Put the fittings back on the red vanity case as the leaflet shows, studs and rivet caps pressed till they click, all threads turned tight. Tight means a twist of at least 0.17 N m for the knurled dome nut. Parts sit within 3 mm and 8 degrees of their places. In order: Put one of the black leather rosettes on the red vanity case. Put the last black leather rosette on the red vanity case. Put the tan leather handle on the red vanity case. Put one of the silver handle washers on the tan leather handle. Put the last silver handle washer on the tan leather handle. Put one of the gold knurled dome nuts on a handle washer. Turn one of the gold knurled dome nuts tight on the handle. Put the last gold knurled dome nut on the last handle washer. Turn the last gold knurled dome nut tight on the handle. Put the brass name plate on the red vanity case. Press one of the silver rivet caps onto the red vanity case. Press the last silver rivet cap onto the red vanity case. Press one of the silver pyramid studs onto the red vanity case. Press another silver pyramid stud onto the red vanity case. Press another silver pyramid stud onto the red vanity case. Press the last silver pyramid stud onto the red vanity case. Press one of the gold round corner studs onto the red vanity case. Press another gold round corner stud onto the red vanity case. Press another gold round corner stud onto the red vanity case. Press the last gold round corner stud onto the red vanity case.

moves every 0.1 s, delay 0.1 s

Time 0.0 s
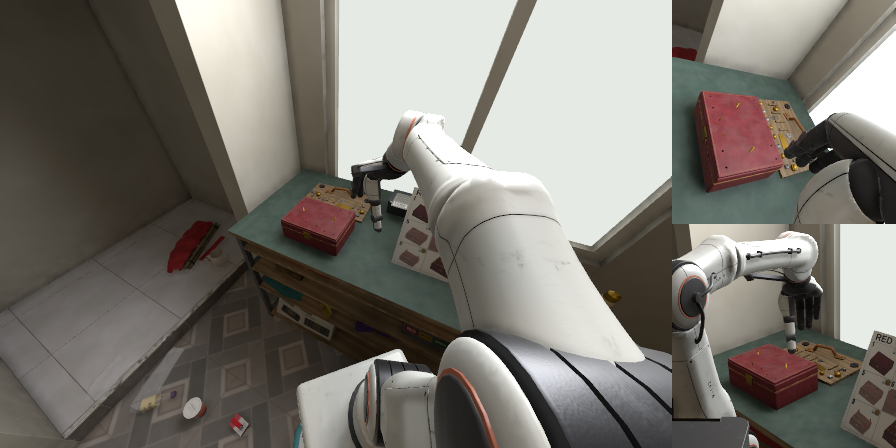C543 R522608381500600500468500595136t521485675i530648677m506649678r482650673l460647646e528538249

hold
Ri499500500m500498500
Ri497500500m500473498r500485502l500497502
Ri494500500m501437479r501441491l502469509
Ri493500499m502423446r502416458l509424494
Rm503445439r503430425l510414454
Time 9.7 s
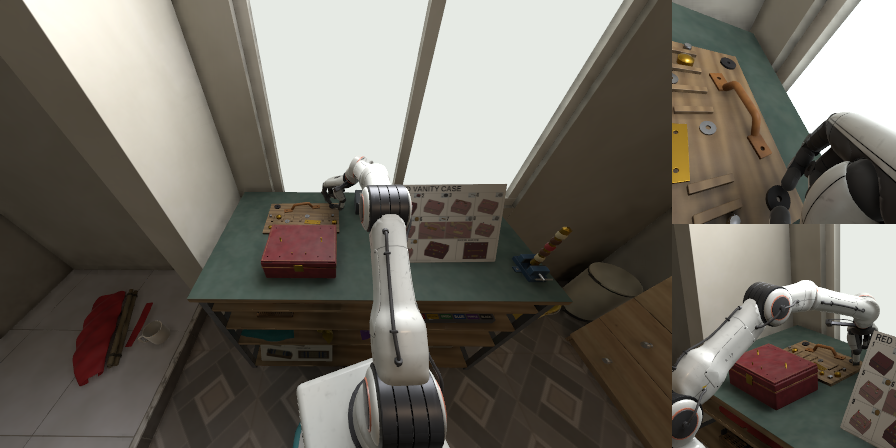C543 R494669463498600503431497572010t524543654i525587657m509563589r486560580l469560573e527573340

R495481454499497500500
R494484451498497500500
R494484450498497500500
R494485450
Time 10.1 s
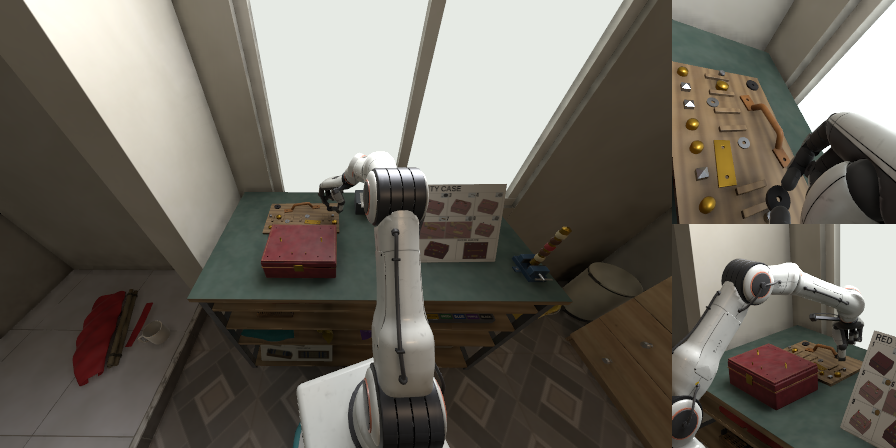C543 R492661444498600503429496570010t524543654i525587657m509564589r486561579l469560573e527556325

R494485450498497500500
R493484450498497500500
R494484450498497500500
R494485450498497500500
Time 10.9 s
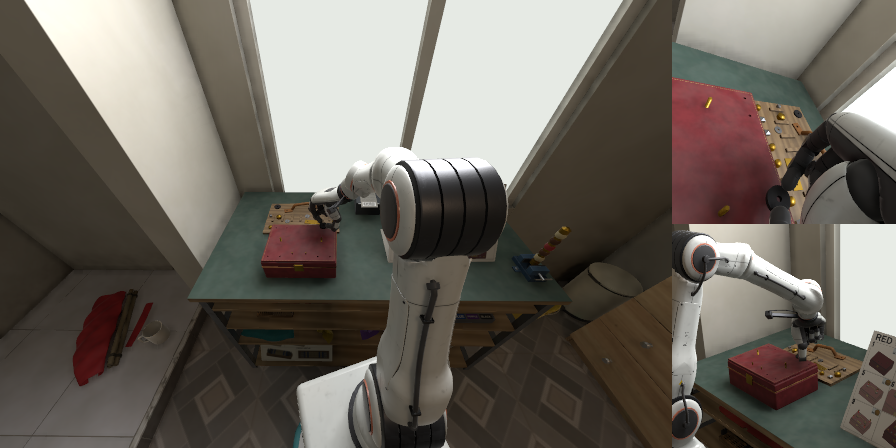C543 R488648402497600503424496565010t524543654i525587657m509564589r486561579l469560573e528538288

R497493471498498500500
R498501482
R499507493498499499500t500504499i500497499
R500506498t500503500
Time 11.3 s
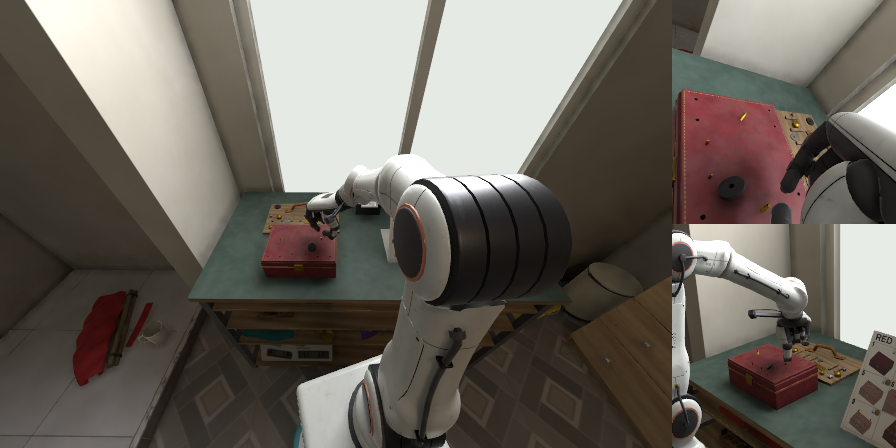C543 R486647391498600502423497564005t525547653i526583655m509564589r486561579l469560573e529537282

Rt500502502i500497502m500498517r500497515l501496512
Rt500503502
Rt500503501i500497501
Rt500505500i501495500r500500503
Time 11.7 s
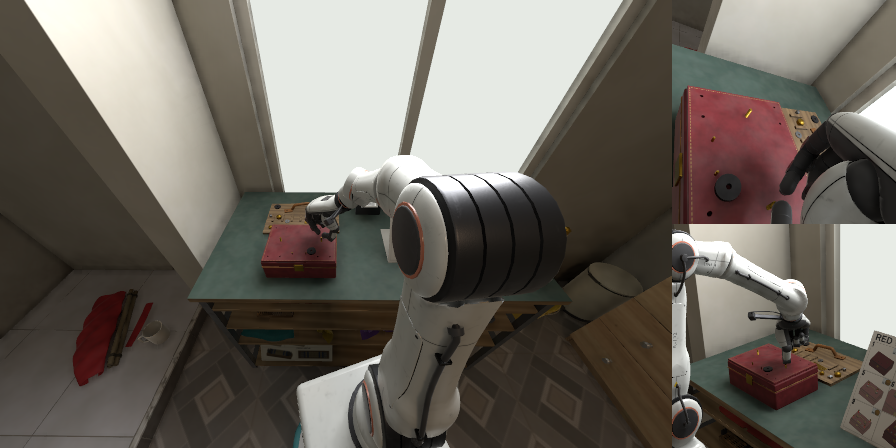C543 R486648391498600501423498564000t525550655i526580657m509561604r486557593l470556584e529537283

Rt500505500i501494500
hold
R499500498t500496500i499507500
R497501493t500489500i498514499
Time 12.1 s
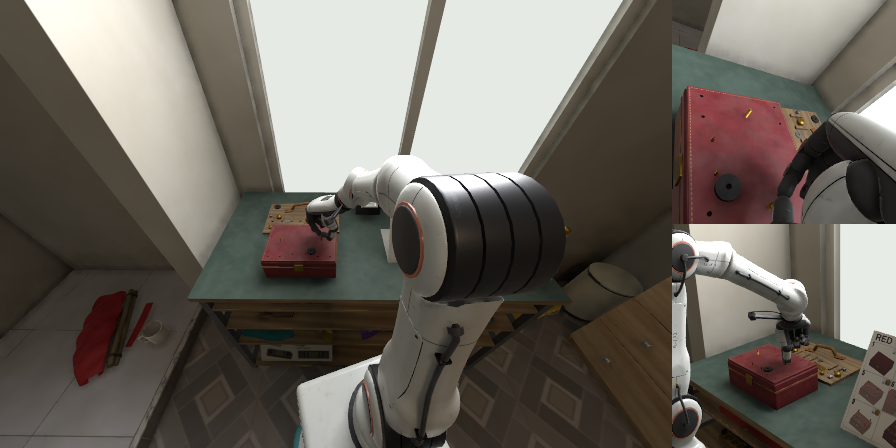C543 R486648391498600501423498564000t525555655i527575657m509562605r486557594l469556585e529537282

R493503488t499484501i497518499
R489505483501500500500
R487507479t500494500
R488506480
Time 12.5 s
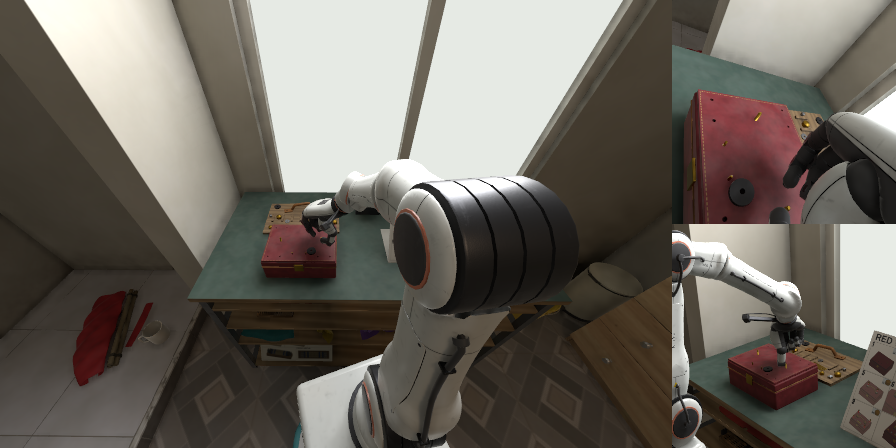C543 R483650385499600502423498564016t524540656i524593656m509562606r486557594l470556585e529536278

R490505484t500500499
R493504488
R496502492
R498500496
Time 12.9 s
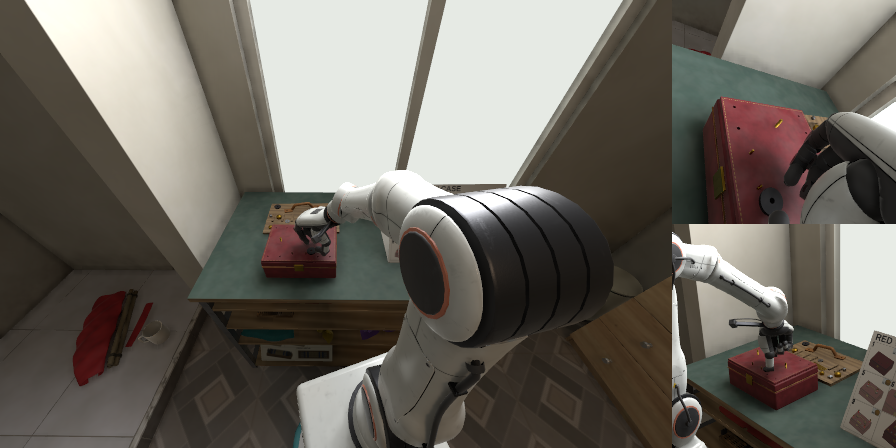C543 R479652379499600502423498564017t524539655i524594656m509562606r486557594l470556585e529536274

hold
hold
hold
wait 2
R501500500
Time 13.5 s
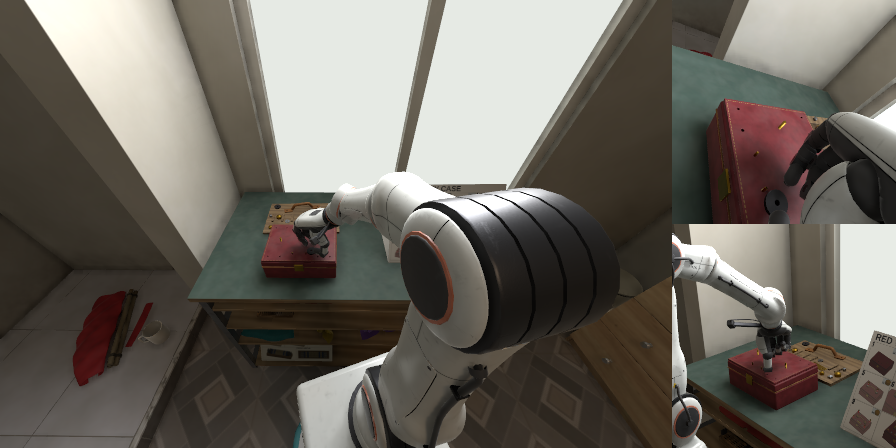C543 R478652379498600502423498563017t524539655i524594656m509562606r486557594l470556585e529536274

hold
hold
R500501501
R501503502501501500500
R501505501
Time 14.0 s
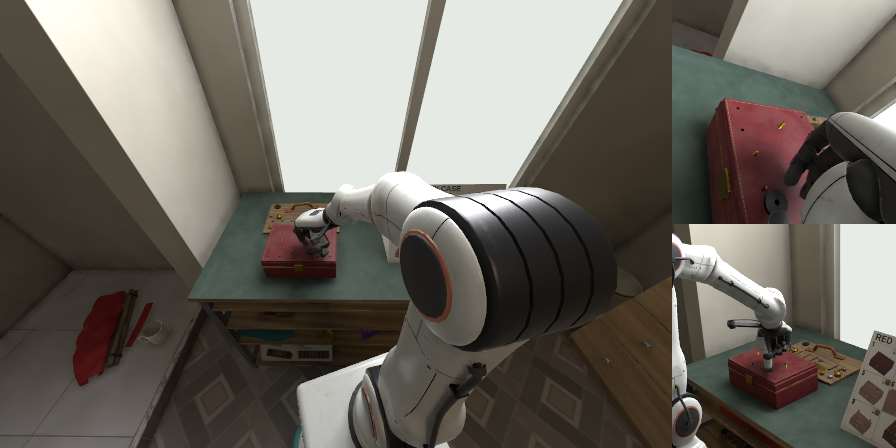C543 R478653379498600502423498564017t524539655i524594656m509562606r486557594l470556585e529536275

R501506499
R500504499
hold
hold
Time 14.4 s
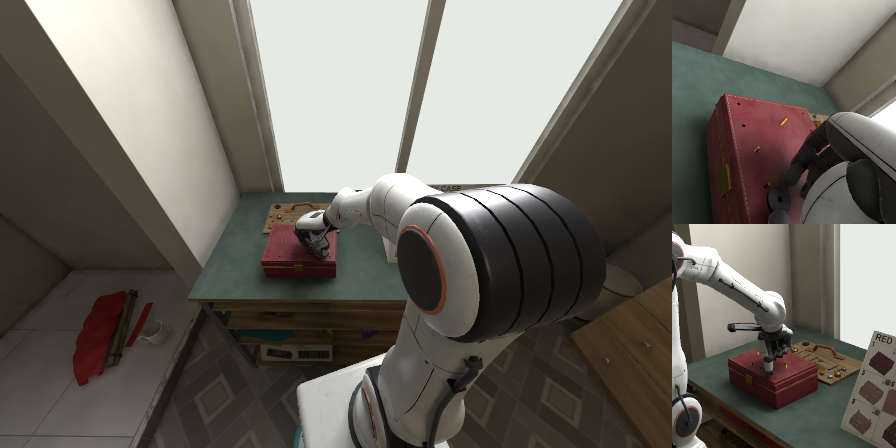C543 R478655379498600502423497564017t524539655i524594656m509562606r486557594l470556585e529536276

Rt500503500i500497500
Rt500505500i500495500
hold
Ri500495500
Rt500501500i500495500
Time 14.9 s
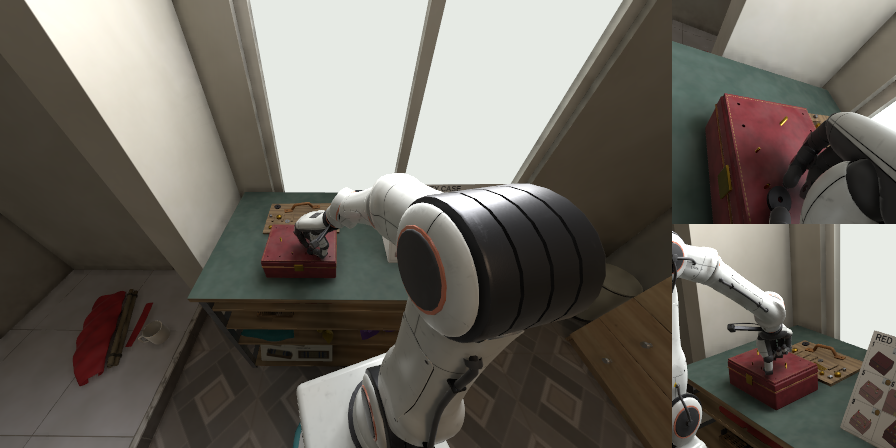C543 R478655379498600502423497564010t524544655i525590657m509562606r486557594l470556585e529536276

Rt500501500i500495500
Rt500499499i500499499m500500499r500500499
Rt501502498i501497498m500500496r500500496l501500497
Rt501503498m500499495l501501496
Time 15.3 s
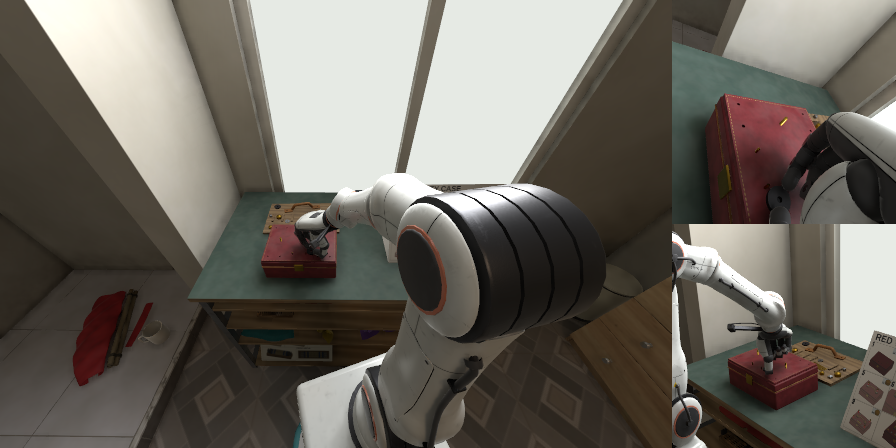C543 R478655379498600502423497564010t524543655i525588657m509562605r486557594l470556584e529536276

Rt501505498i501495498m500500495r500500496
Rt500505499m500500495r500500496l501501496
Rm500500495r500500496
Rm500500496r500501496l500501497
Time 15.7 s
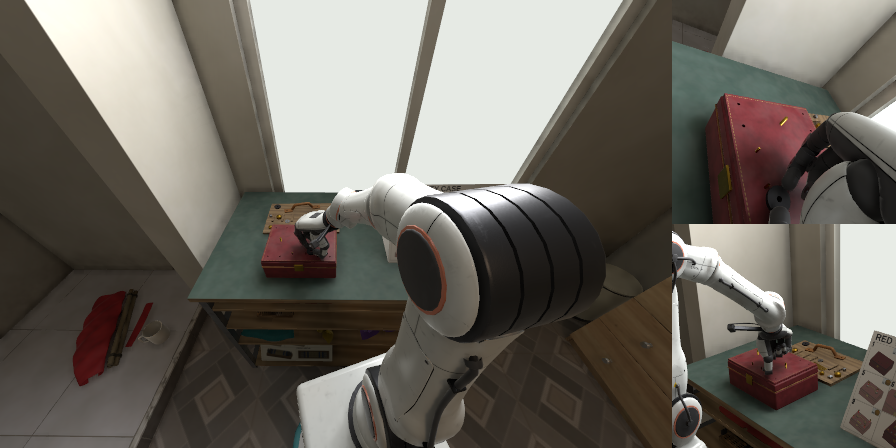C543 R478655379498600502423497564010t525543654i525588657m509562598r486557588l470557579e529536276

Rm500500496r500501496l500501497
Rm500500496r499501496l500501497
R501498500m500500496r499501496l500501497
R501491500
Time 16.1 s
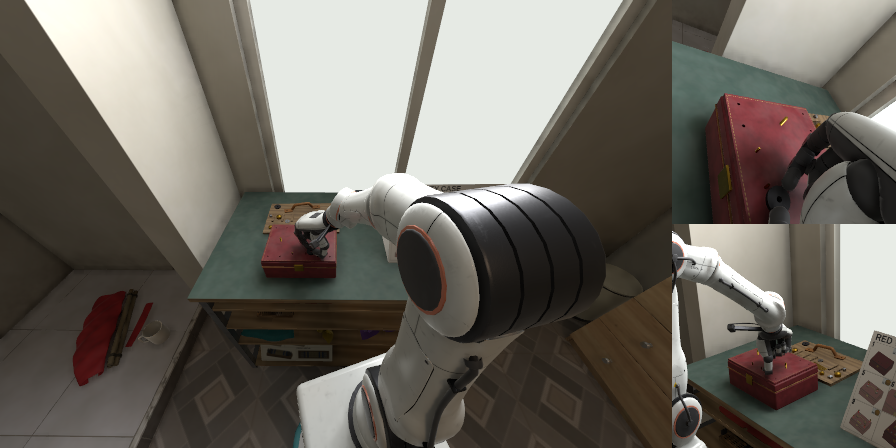C543 R478655379498600502423497564010t525543655i525588657m509561593r486558583l470558575e529536276

R503483502m500502498r500501497l500501497
R510480512500498500500
R516482523499497499500m500502498r500502498
R518487526499497499500
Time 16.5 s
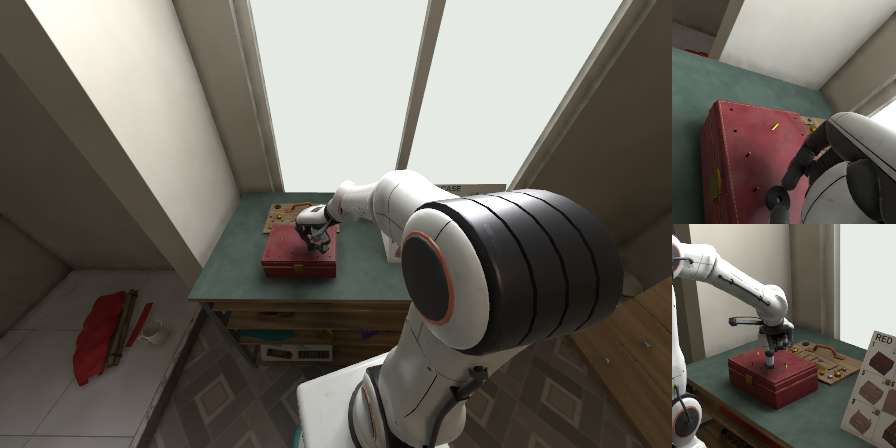C543 R481648383498600503422497563011t525543655i525588657m509563590r486559580l469560572e529536277

R516492523500497499500
R511501514
R505507505
R501506500
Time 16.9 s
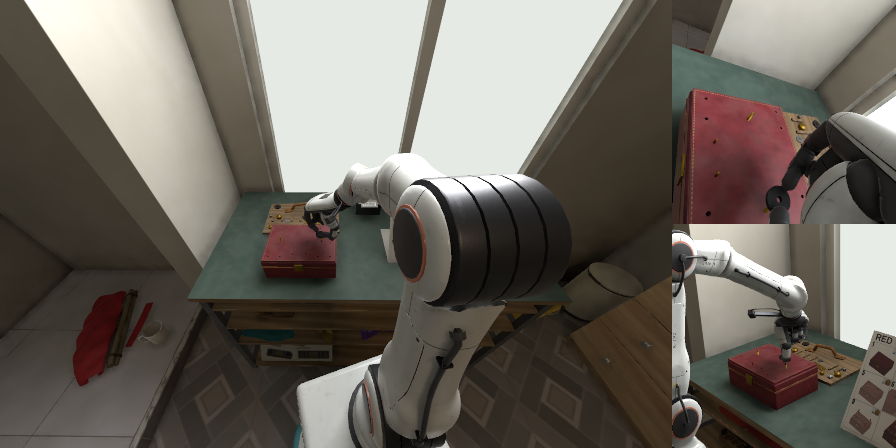C543 R487646391499600502420498560011t525543655i525588657m509564589r486560579l469560572e529537283

hold
hold
hold
hold
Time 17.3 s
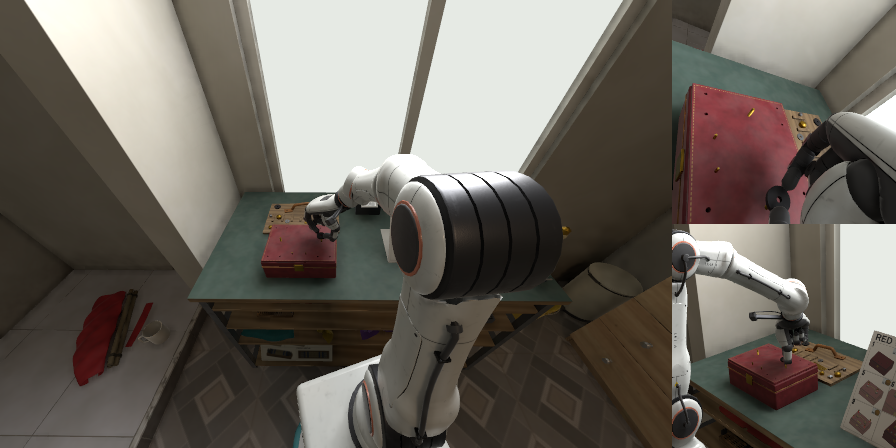C543 R487647391500600502420498560011t525543655i525588657m509564589r486560579l469560572e529537283

R501501500
R501503501499500499500
R500503501
hold
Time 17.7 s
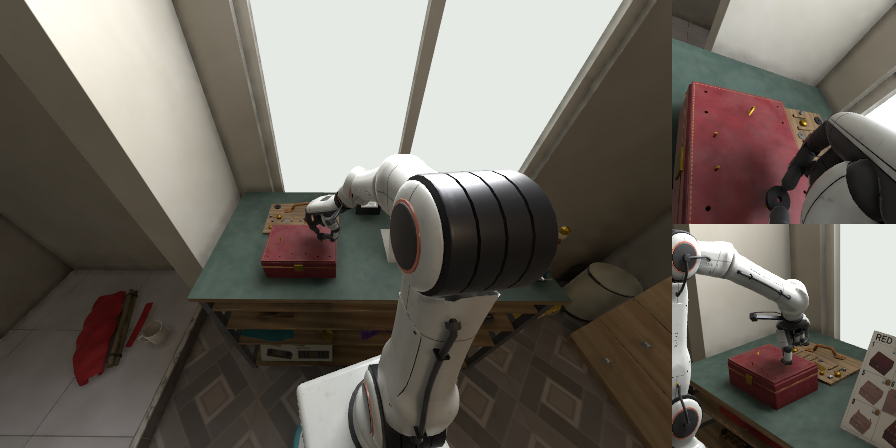C543 R487649392501600501420500560011t525543655i525588657m509564589r486560579l469560572e528537284

R501501500
R501502500
R501504499
R500504499
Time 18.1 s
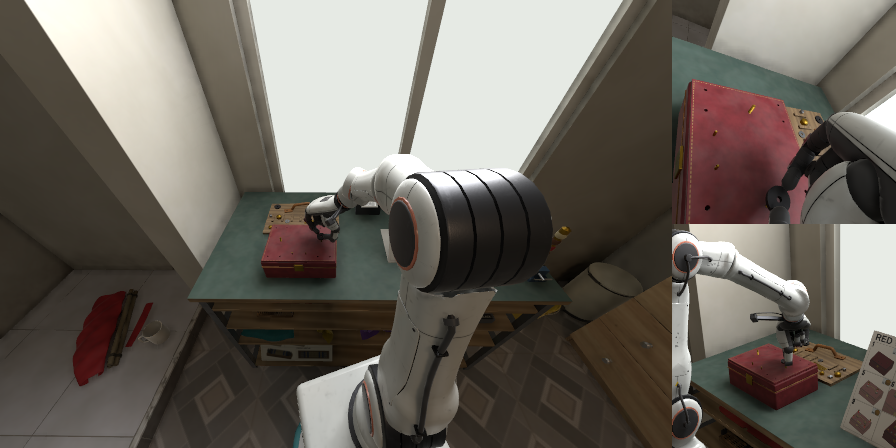C543 R487650392501600501420500560011t525543655i525588657m509564589r486560579l469560572e528537285

R500504499
R500504499
R501504499
R501504500
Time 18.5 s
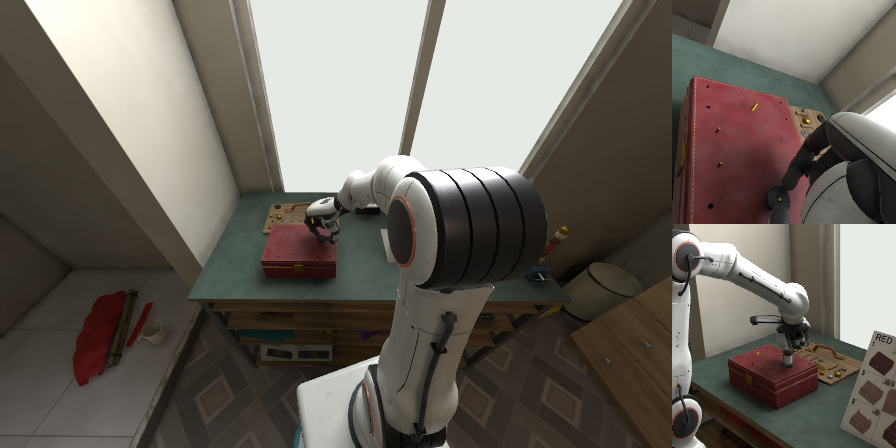C543 R487652392501600501420500560011t525543655i525588657m509564589r486560579l469560572e528537286

R501504500
R500504499
R500504499
R500504499
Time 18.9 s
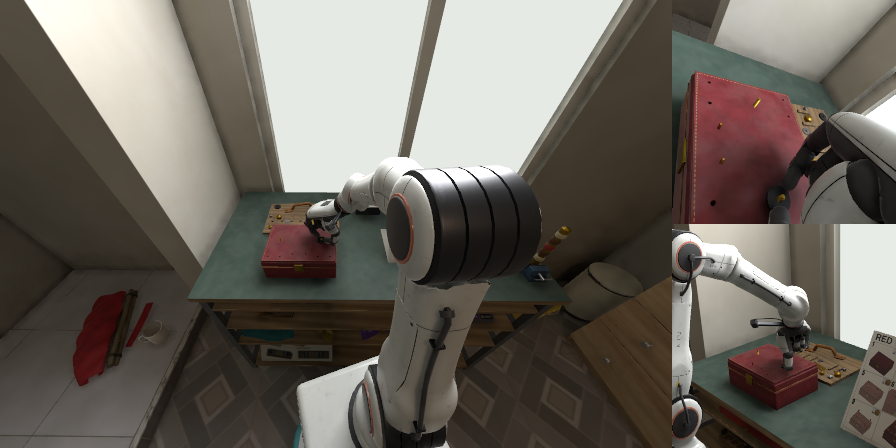C543 R487654392501600501420500560011t525543655i525588657m509564589r486560579l469560572e528538287

R501503500
hold
hold
hold
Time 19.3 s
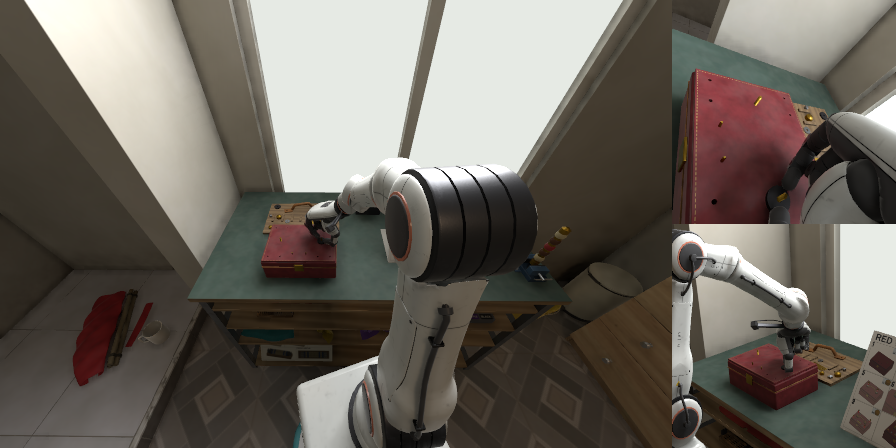C543 R487655392501600501420500560011t525543655i525587656m509564589r486560579l469560572e528538288

Rt500503499i500498499
Rt499500500i500499500
Rt500499500i500501500
Rt500498500i500502500
Rt500497500i500503500
Rt500498500i499504500m500499505r500498503l500499502
Rm500499508r500497508l501497508
Rm500499508r500498507l501498505
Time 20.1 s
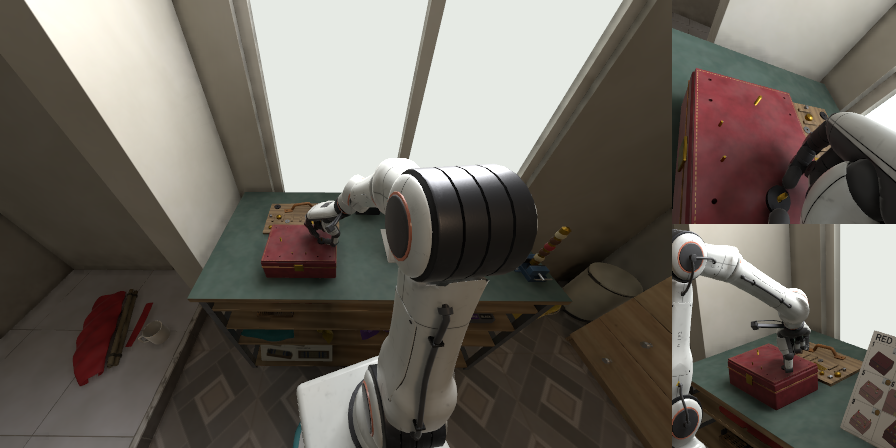C543 R487655392501600501420500560015t524540655i524591657m509563591r486559581l469559573e528538288

R500495499t500499500i500502500m500500509l501497505
R500486499m500500508r500500503l501498504
R495481506500502501500m500499507l501498504
R487482518499506502500r500500503
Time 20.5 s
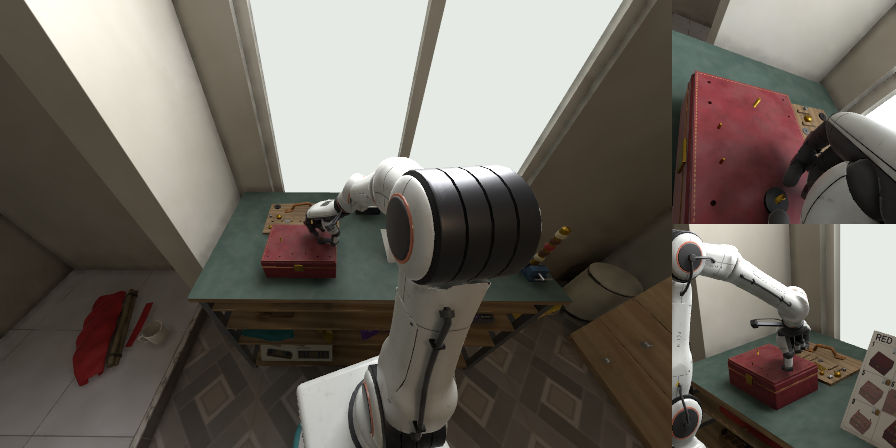C543 R486651392500600502421499561017t524539655i524594657m509562603r486557588l470555581e528538286

R479492529499509502500r500500503l500500502
R473502536499511502500r500500503l500500502
R470508539500511502500r500500503l500501502
R470509540501511502500
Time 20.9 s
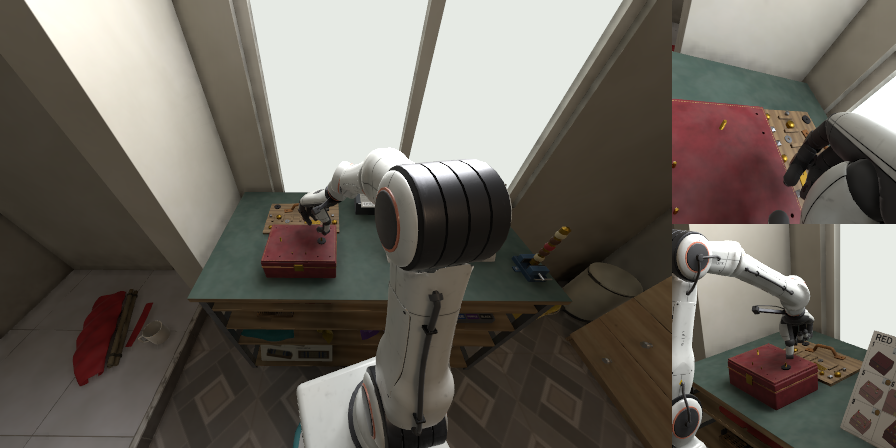C543 R476649405498600499430499571017t524539655i524594657m509561605r486557592l470555583e524541298

R470509540501511503500
R470509540501511503500r500500501
R470508540501511503500
R469508541501512503500
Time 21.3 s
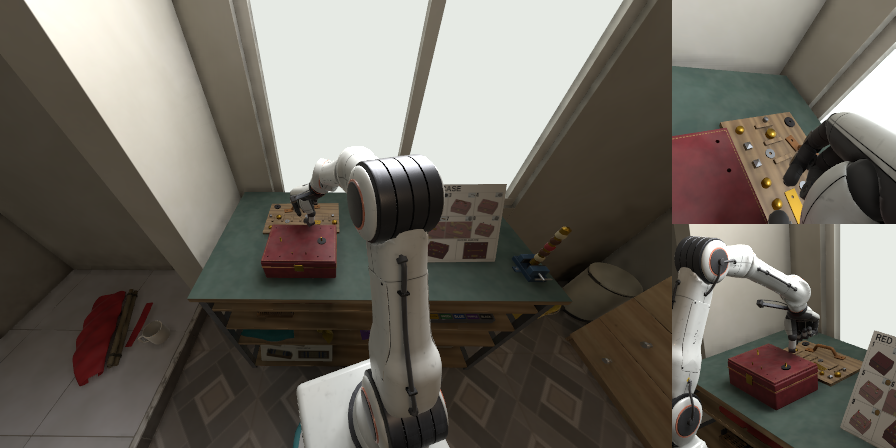C543 R462654423495600498442499582017t524539655i524594657m509561605r486557594l469555584e517549313

R470509540502512503500
R470509539502511503500
R470508540501511503500
R470509540501512503500
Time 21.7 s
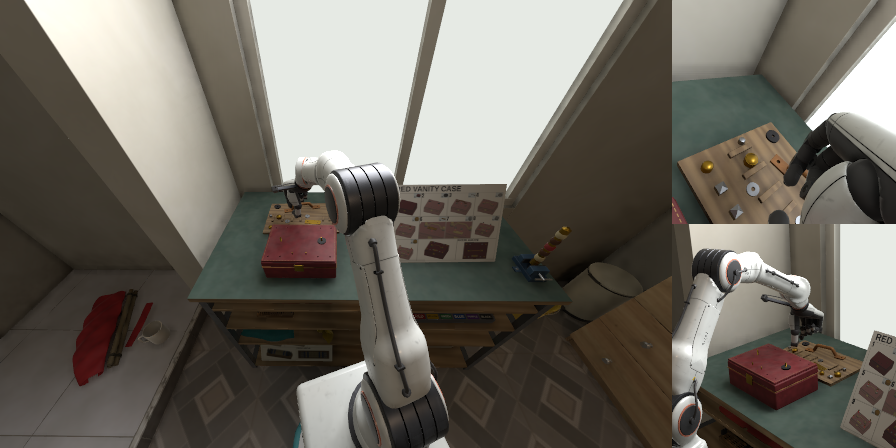C543 R449658440491600497457499590017t524539655i524594657m509561605r486557594l470555584e508561326

R470509540502512503500
R471509539502511502500
R474508535502510502500
R478508530502509502500
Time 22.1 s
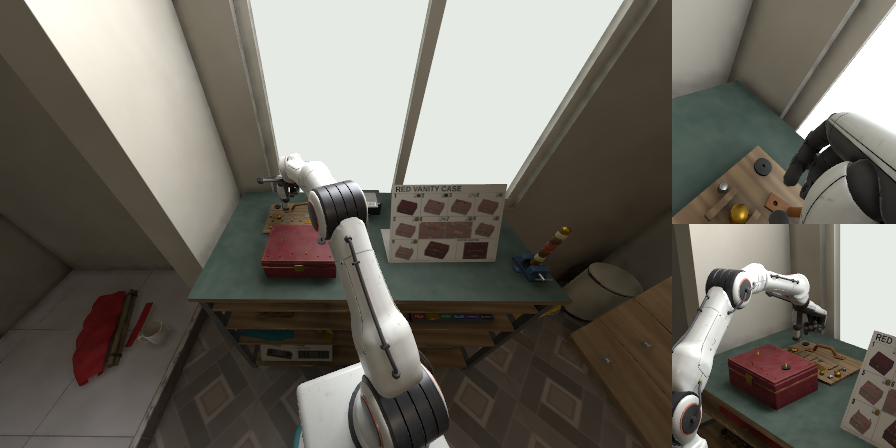C543 R435662457488599498473499596017t524539655i524594657m509561605r486557594l470555584e499580338

R482507525501507502500
R486511521501506502500
R491520513502506502500
R496522507502505502500
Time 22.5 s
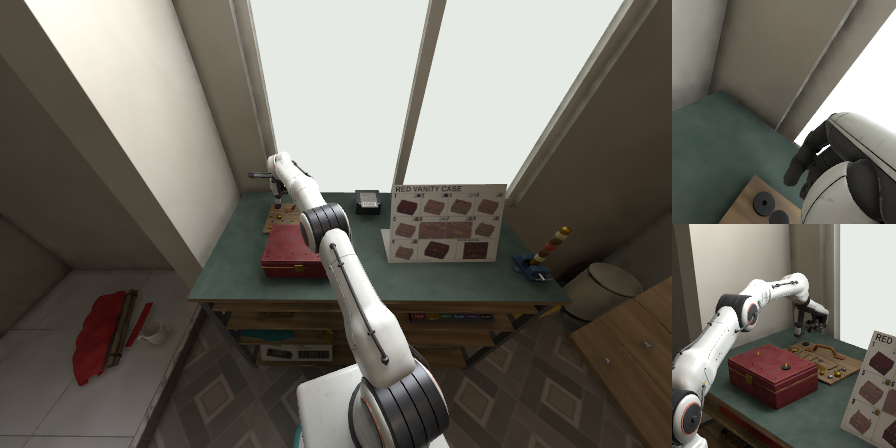C543 R427667467485599499483499599017t524539655i524594657m509561605r486557594l470555584e493597344

R499517503
R501510501
hold
R501500499500500500500
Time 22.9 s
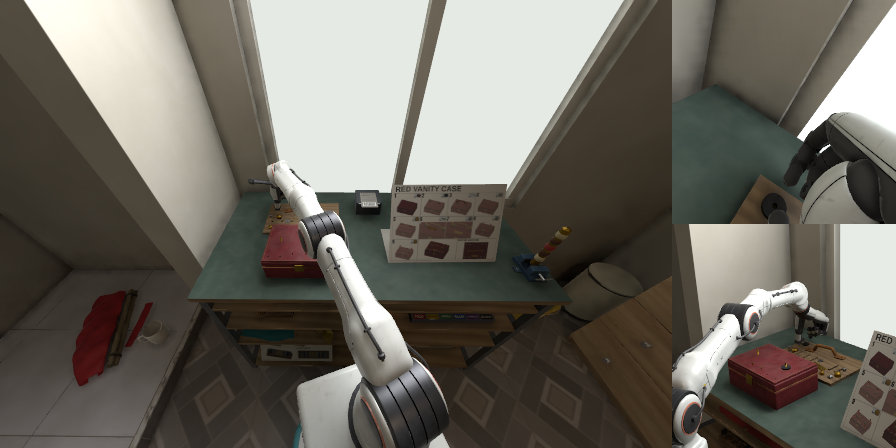C543 R426674469484599500487497599017t524539655i524594657m509561605r486557594l470555584e493600345

hold
hold
hold
hold
